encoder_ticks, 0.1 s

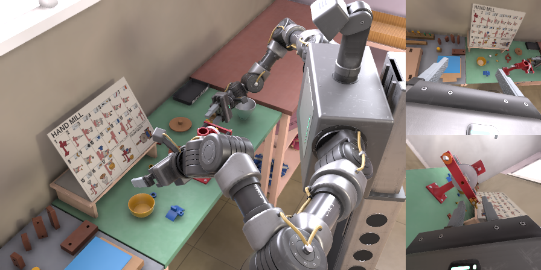R joints 31 72 -85 105 24 39 160, 427 -284 828, 42 91 0, 25 -12 96, 39. L joints 122 67 -94 131 -59 1 -55, 511 272 1116, 60 -45 -66, -60 -80 0, 110. Torso joints 665. Base. Camera 318 1047 1908, 8 -75 -65, -99 -10 0
2406,2864,1081,3240,2324,2495,3871,39,3441,2807,984,3533,1378,2064,1418,110,665,0,0,2048

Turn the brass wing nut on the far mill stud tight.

2411,2865,1077,3241,2324,2494,3807,39,3441,2806,984,3533,1379,2064,1418,110,665,0,0,2048
